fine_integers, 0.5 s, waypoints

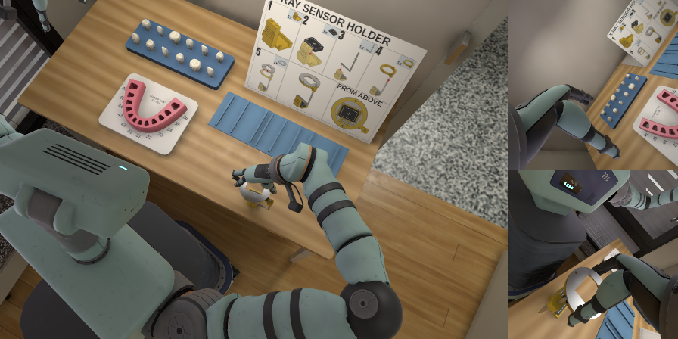R 400 -120 133, -6 -1 -100, -44 90 2, 81, tips 13 -9 104, 18 85 106, 3 86 105. L 385 408 349, 0 0 -100, -100 0 0, 81, tips 13 10 103, 18 -89 104, 3 -90 105. Base. Camera 228 -260 961, 24 20 -95, 65 -76 0
40009,-12009,13325,6990,-29980,-109,8060,1254,-858,10376,1784,8476,10562,331,8581,10522,38462,40836,34925,22190,-22188,-20,8060,1269,1036,10330,1782,-8906,10425,344,-8955,10524,0,0,0

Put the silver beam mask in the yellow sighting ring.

40118,-11938,13900,6992,-29980,-105,8060,1254,-983,10372,1780,8736,10473,330,8837,10522,38468,40821,34931,22190,-22188,-20,8060,1269,1036,10330,1783,-8906,10425,344,-8955,10524,-18,3,1
